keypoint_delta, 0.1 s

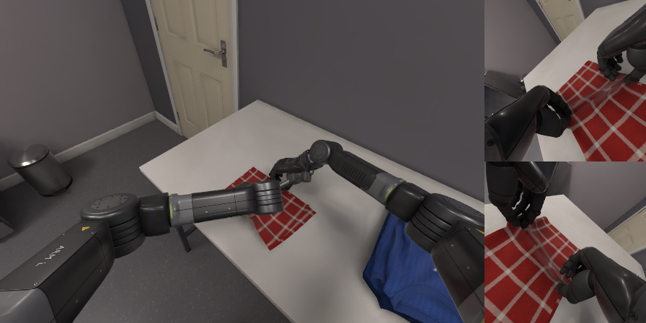R 136 624 500, -4 100 -6, -85 0 53, 18, tips 15 30 124, 21 63 125, 4 63 125, -12 64 122, -27 66 110. L 22 598 398, 6 100 4, 53 0 -85, 0, tips 16 -43 122, 21 -57 125, 5 -56 124, -12 -54 122, -28 -55 109. Base. Head -3 45. Camera 1486, 0 71 71, 100 0 0

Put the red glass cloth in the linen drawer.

R499503500507501495492501505t500495500i500506500m500506500r500505500l500506500 L500500500t501491497i499507497m500502499r500500500l500499500 B500500500
